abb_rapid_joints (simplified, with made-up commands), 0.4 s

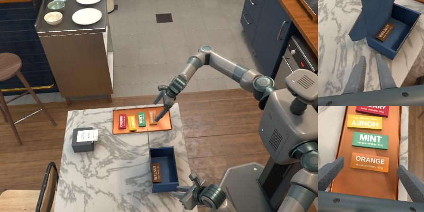R joints 75 68 -72 119 -119 81 59, 629 -416 72, 50 -8 -86, -16 -99 0, 124. L joints 67 40 -37 106 -98 90 -2, 667 170 204, 35 -53 -77, -83 -55 0, 24. Torso joints 615. Base. Camera 870 715 1439, -15 -64 -75, -97 23 -1
T_ROB_R: MoveAbsJ [75.1,68.3,-71.9,118.5,-118.8,80.5,59.2], v10, fine, tool0;
T_ROB_R: g_MoveTo 124.4;
T_ROB_L: MoveAbsJ [66.8,40.0,-36.5,106.1,-98.2,90.5,-1.9], v10, fine, tool0;
T_ROB_L: g_MoveTo 23.7;
Set_torso [615.0];
Set_base [0.0,0.0,0.0];

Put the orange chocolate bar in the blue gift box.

T_ROB_R: MoveAbsJ [70.7,65.6,-73.4,112.9,-123.1,75.3,58.1], v150, fine, tool0;
T_ROB_L: MoveAbsJ [66.8,40.1,-36.5,106.2,-98.1,90.5,-1.8], v10, fine, tool0;
Set_base [0.0,0.1,0.0];
